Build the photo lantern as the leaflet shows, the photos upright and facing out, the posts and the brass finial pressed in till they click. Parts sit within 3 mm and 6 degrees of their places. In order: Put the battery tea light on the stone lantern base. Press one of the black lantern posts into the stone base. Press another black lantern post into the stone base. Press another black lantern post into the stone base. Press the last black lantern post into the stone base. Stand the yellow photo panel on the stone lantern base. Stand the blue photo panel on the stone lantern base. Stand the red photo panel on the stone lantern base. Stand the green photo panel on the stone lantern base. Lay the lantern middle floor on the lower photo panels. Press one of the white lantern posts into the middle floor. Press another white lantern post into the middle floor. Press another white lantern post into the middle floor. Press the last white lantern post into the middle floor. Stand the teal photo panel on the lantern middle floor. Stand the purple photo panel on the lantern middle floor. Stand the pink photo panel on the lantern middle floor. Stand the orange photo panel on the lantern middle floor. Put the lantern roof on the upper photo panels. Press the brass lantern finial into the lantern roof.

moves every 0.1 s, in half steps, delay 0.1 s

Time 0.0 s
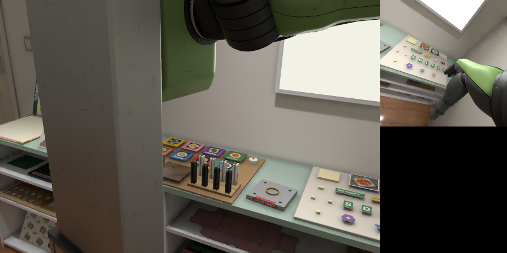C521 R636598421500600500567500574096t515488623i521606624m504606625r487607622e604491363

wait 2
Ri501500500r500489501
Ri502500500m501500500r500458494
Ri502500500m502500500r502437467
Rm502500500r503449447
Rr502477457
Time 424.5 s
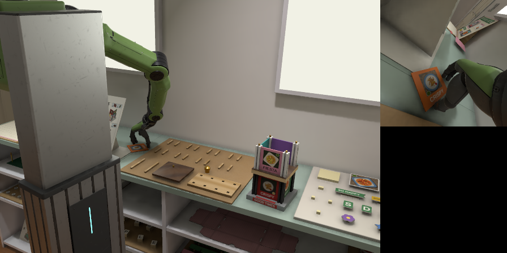C521 R445667632507598516418497557067t513506624i524589626m506588625r490540566e471561571

R499502486
Rt505499500
R502498502498504502500
R504494504496504502500t504499500
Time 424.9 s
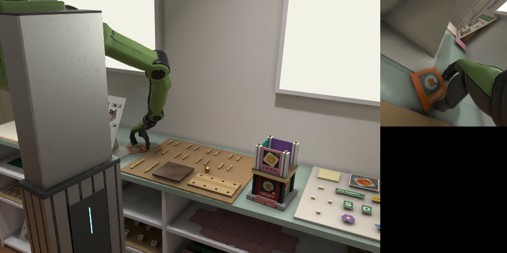C521 R445667629506599512419497558068t515505624i524589626m506588625r490540566e471560571

R504488506494504504500t501500500
R502480504490502507500t498496500i500503500m500504500
R498472500485504513500t497488500i500512500m500513500
R494470496481508519500t497488500i500513500m500513500
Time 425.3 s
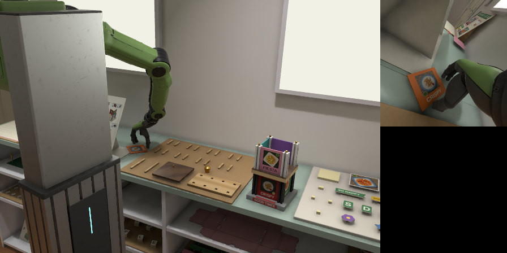C521 R446664630502600507420498561072t517503624i524590626m506590625r490540566e472557574

R489476491476518528500i500508500
R483482483470528538500i500502500
R479490477469534544500t500499500
R476496473469536544500
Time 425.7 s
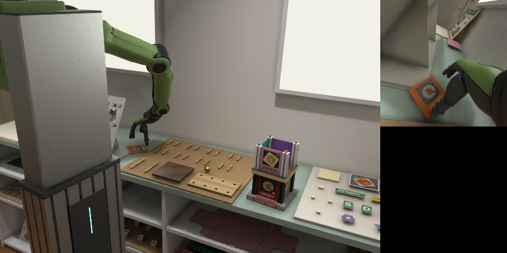C521 R443659628483598491429494570094t515492624i524602626m506601625r490540566e471556574

R474500474471534546500
R472502474473530544500
R477504477478524535500
R481504483484518527500
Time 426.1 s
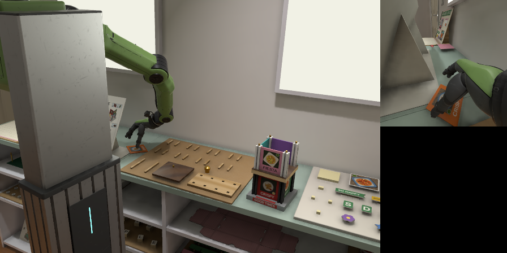C521 R435659621446581478453493588095t515492624i524602626m506602625r490540566e470567567

R489502491491510515500
hold
hold
R498506502504498492500
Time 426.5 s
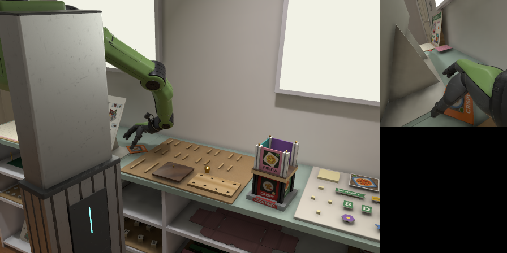C521 R433659619437574477460494591095t515492624i524602626m506602625r490540566e469570566

R498514502507496484500
R498520500509496477500
R498524498509498475500
R496520500507498482500
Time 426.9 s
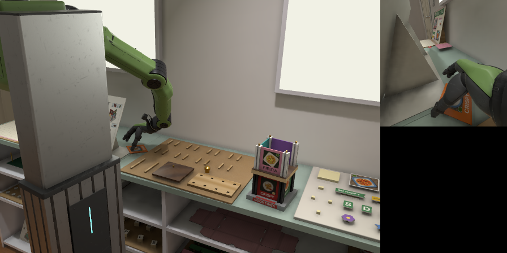C521 R433662619445581479457495590095t515492624i524602626m506602625r490540566e470568566

R498514500505500488500
R498512500503500490500
R498510498503500490500
R498508498504500492500
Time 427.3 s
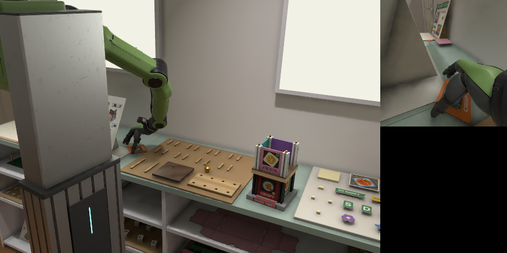C521 R433666619456588483456496590095t515492624i524602626m506602625r490540566e471567565

R498508500504500492500
hold
hold
hold
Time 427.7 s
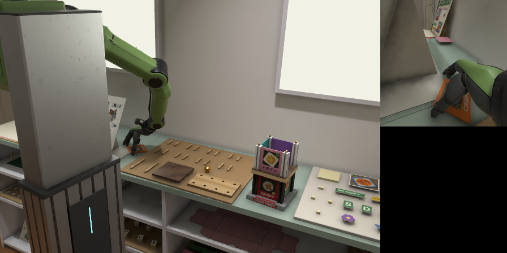C521 R433667620460590485456495590095t515491624i524602626m507601625r490540566e471567565

R498502498500500496500m499502501
R498502496500500494500
Rt499502500
R498502494m498504502
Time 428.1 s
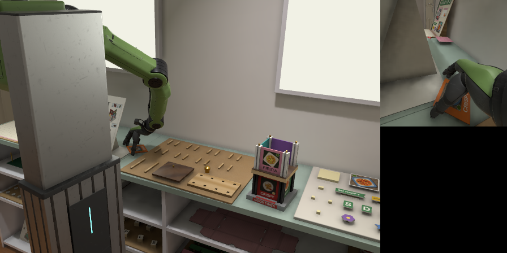C521 R433667620461591486456495590095t516491624i524602626m508600625r490540566e471567565

hold
Rt499503501m497505501
Rt498504501m497506501
R500502494496500504500t498505502m497507501
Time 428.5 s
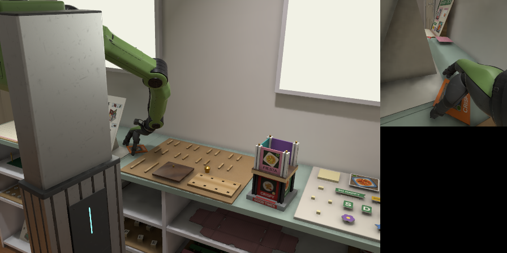C521 R433667620461591486456495590096t516489623i524602626m507599625r490540566e470567565

R502500494494500508500m496507501
Rt498506502m497506501
Rt499504501i500501499m498502500
Rt500506501i500499500m499497500r500500499
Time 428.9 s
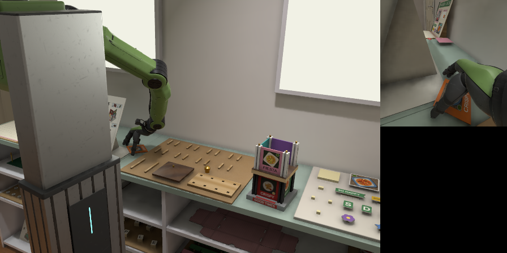C521 R433667620458590485456494590096t515491624i524602626m506603626r490540566e470568565

Rt500506501m500496500r500500497
hold
R502502496i500502499r500500497
R502502494t499504501i500503499r500500497
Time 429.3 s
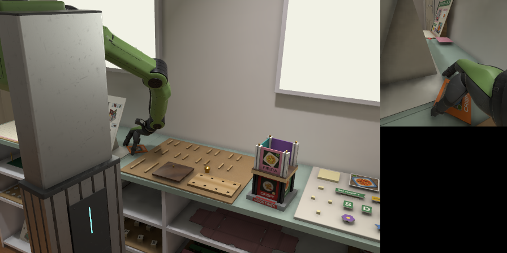C521 R433667620458590484456495590091t516494624i524597627m507602625r490540563e471567565

Rt499502501i500504499m500498500r500501498
Rt499500500
Rt500498500i500505499m500499500r500500501
Rt499502500i500501499m499497500
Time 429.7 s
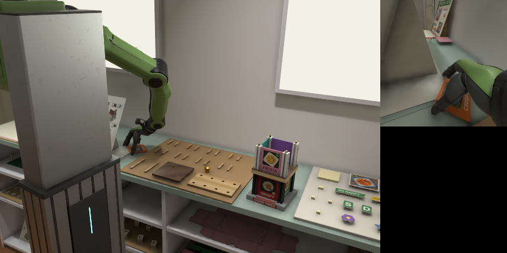C521 R433667619459590484456496590089t516496625i523599626m507601625r490541561e471567565

Rr500500499
Rt500504501i500499500r500501498
Rt500503501
Rm499497501
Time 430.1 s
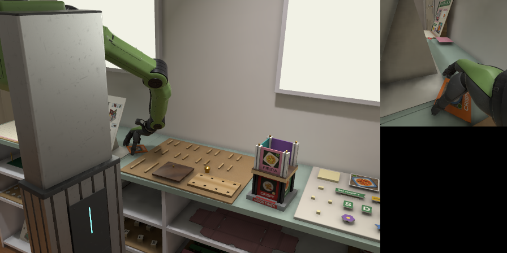C521 R433667619458590484456495590089t515496625i523599626m507600625r490541560e471567565

Rr500500499
hold
Rt500506501i500498501m500495501r500500498
Rt499507501r500501498
Rt499508501r500501498
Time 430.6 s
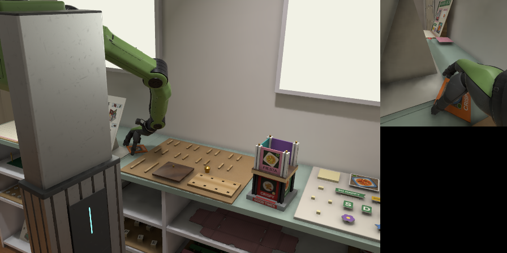C521 R433667619458590484456495590087t516497626i523598627m507600625r490542558e471567565

Rt499507501m499496500r500501498
Ri500499500
hold
hold
R500496500498500506500
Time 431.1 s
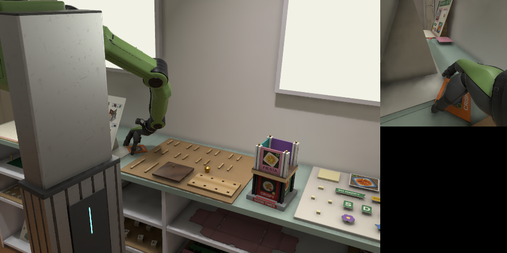C521 R433667619459590484456496590083t516498626i523596627m507598625r490543556e471567565

R502490500497500512500t499505500
R500486502495500514500t500503500m500497500
R502484500495502514500
R502482500495500514500t500501500i500499499m500498500
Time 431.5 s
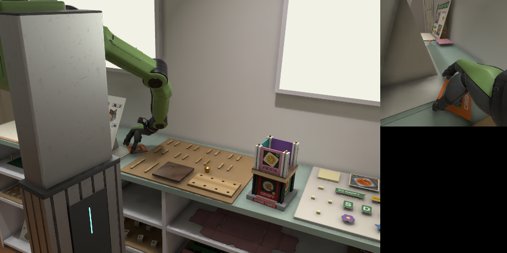C521 R433664619452585481456495590078t515503626i523596627m506595625r490543556e470568565

R502484500495500512500
R500490500496500508500t500499498i500499498m500495500r500497510
R500496500t499503498i500492499m500495500
Rm500495500
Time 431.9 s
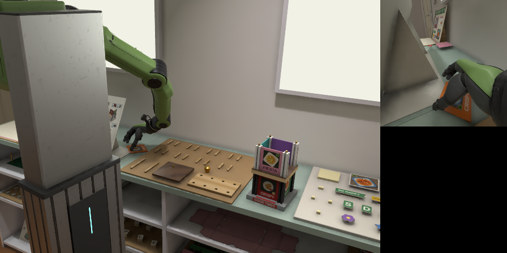C521 R433662619445581479457494590074t516504625i523594626m506592625r490540561e470568566

Ri501495500m500496500
Rt500502500i500499500m500498500
R502498502502496496500t500501500i500499500m500498500
R506494508507490490500
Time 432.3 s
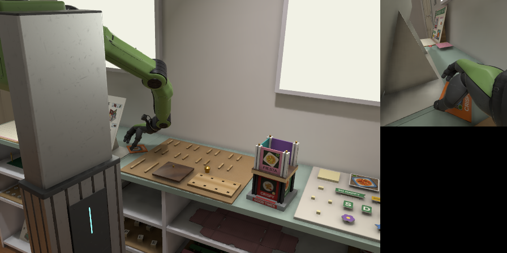C521 R433662619445581479457494590065t515507624i524587625m506587625r490540566e470568566

R511490515515482481500
R515488521520474473500
R520488525526468466500
R522492525528464464500
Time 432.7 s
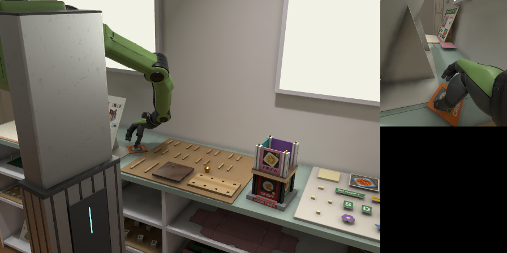C521 R438660624466593484439492579064t515508624i523587625m506586625r490540566e471561571

R519496523530464464500
R517502523530466464500
R517508521532468466500
R515512519532470468500
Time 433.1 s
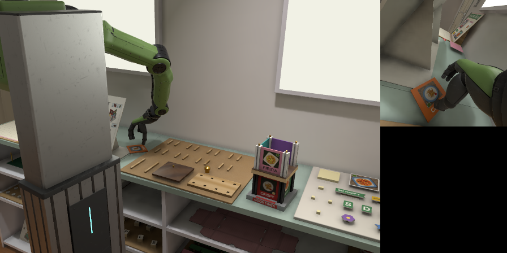C521 R442660629490600498422494562064t515508624i523587625m506586625r490540566e471556574

R513518513526478474500
R506524506521488483500
R500526498515496491500
R498524496510500495500
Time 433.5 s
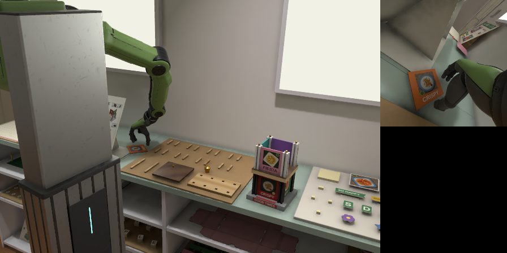C521 R445665631506598517413497549064t515508624i523587625m506586625r490540566e471559572

R498518496506502498500
R498508492500502500500
R495502488494506502500
R495502486492510504500
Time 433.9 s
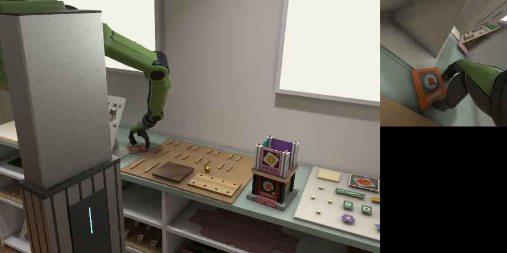C521 R444667630507598518414497551064t513507624i523587625m506586625r490540566e471561570

R497502488492510504500t502500501
Rt503500501
R500500498498502502500t504500501i501499500
R502498502498502502500t505499500
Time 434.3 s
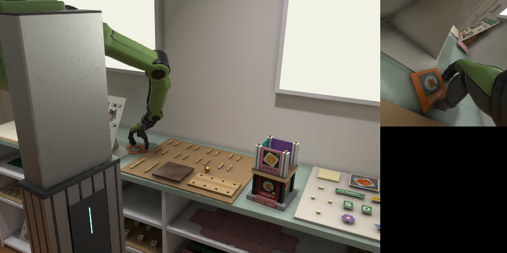C521 R444667628506599514416498555064t513508625i523587625m506586625r490540566e472560571

R504492504496502502500
R502486504494502504500t503500500
R500480502492500504500t499500500
R500478502490500505500
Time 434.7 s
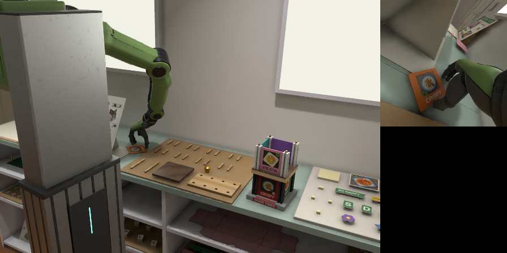C521 R444664629504599510417498556064t517507625i524586625m506586625r490540566e472558573

R500482502492500504500
R500490502
R500496500498500502500
hold
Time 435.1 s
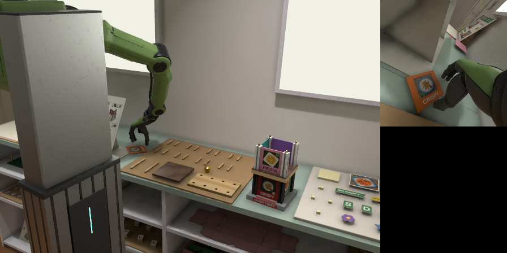C521 R444662629502600506417498556064t516507625i524586625m506586625r490540566e472555575

hold
R500496498
R500484500e500484500
R500468500e500468500
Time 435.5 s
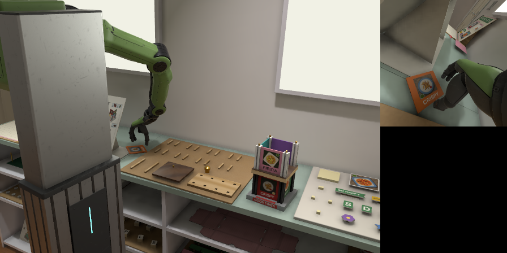C521 R444661629502600506417498556064t516507625i524586625m506586625r490540566e472554575

R500458498e500458502
R500458498e500458498
R500468498e500468498
hold
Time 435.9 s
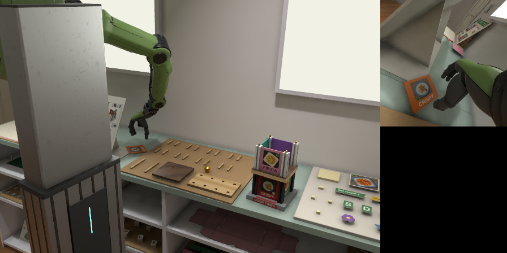C521 R444652629502600506417498556064t516507625i524586625m506586625r490540566e472546575

hold
hold
hold
hold
R489506489492514508500t499495500i500505500m500505500
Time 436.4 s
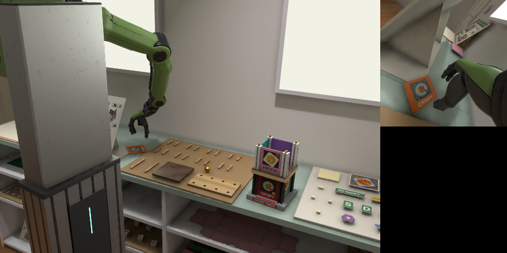C521 R444652629502600506417498556064t516507625i524586625m506586625r490540566e472545575

R479514479487526519500t499486500i500514500m500514500
R474518475483534523500t500485500i500515500m500515500
R474518474481536525500
R472520474480536527500
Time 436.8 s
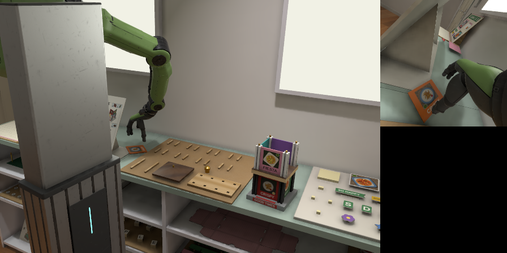C521 R440655625489599496430495571093t515493625i524601625m506600626r490540566e472551570

R474522474482536527500
R474522475481534523500
R477522477485530519500
R485514487491518513500
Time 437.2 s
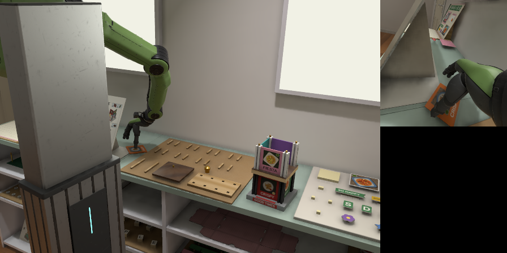C521 R433660619469594488452495587095t515492624i524602625m506602625r490540566e471558564

hold
R500500500
hold
R500500500500500498500
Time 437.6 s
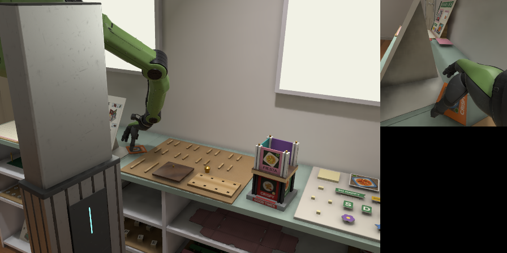C521 R432661618465593487456496590095t515492624i524602625m506602625r490540566e471559563

R500506500503500490500
R498512500505500484500
R498514498505500484500
R498512498505500486500
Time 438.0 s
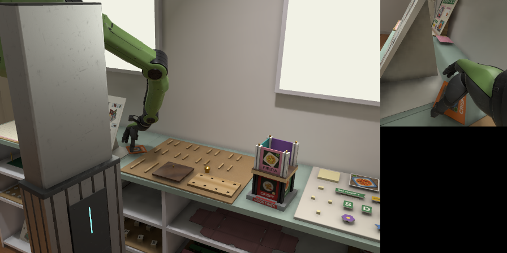C521 R432663618473596490456497590095t515492624i524602625m506602625r490540566e471559563

R498510498505500488500
R496510500504500492500
R498508500504500492500
R498508498504500492500
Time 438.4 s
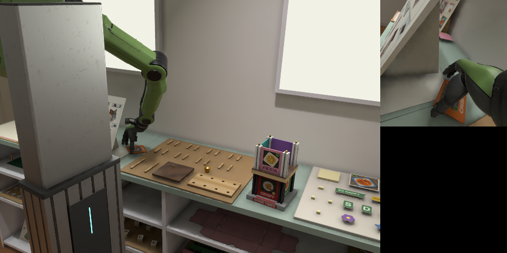C521 R432665618480598493456498590095t515492624i524602625m506602625r490540566e470560562

R498508498504500492500
R498508500504500494500
R498504500502500496500
hold
